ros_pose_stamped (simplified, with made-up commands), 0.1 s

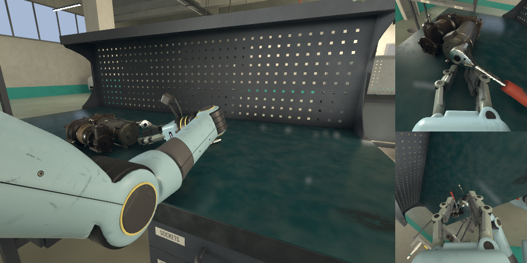R 700 -25 371, 28 40 -87, -69 -55 -47, 34. L 623 443 26, -4 94 -32, 99 7 9, 18. Head 26 16. Camera 166 41 214, 87 42 -27, 44 -90 0
right_pose: {position: {x: 0.7002, y: -0.0249, z: 0.3705}, orientation: {x: -0.879, y: 0.403, z: -0.045, w: 0.249}}
right_gripper: {position: 0.0340}
left_pose: {position: {x: 0.6230, y: 0.4434, z: 0.0257}, orientation: {x: -0.535, y: -0.613, z: -0.420, w: 0.401}}
left_gripper: {position: 0.0182}
head: {pan: 0.450, tilt: 0.271}

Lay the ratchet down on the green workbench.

left_pose: {position: {x: 0.6222, y: 0.4417, z: 0.0270}, orientation: {x: -0.533, y: -0.615, z: -0.421, w: 0.400}}
left_gripper: {position: 0.0183}
